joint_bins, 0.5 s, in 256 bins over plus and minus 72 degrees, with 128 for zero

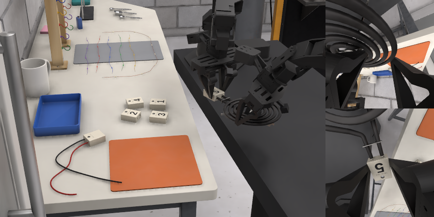R joints 72 21 85 -3 77 141, 207 -56 85, 3 -7 -100, 93 37 1, 35. L joints 82 -1 121 -36 41 56, 193 93 92, 43 -33 -84, 73 67 11, 42. Camera 586 959 639, -20 -85 -49, -97 23 0

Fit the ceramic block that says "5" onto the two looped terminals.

128 128 128 128 128 125 94 129 128 128 128 128 129 122
